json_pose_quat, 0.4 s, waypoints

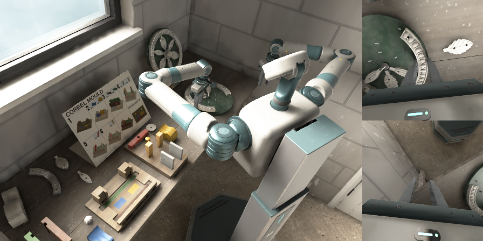R 485 -483 87, 0 0 -100, 30 96 0, 41. L 546 -26 45, 0 0 -100, -40 92 0, 30. Base. Camera -373 756 1116, 57 -42 -71, -53 -84 7
{"right": {"position": [0.485, -0.483, 0.087], "rotation": [0.001, 0.149, 0.989, 0.002], "gripper": 0.041}, "left": {"position": [0.546, -0.026, 0.045], "rotation": [0.002, 0.204, -0.979, -0.001], "gripper": 0.030}, "base": [0.000, 0.000, 0.000]}

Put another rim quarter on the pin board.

{"right": {"rotation": [0.001, 0.149, 0.989, 0.001]}, "left": {"position": [0.546, -0.026, 0.029], "gripper": 0.021}}
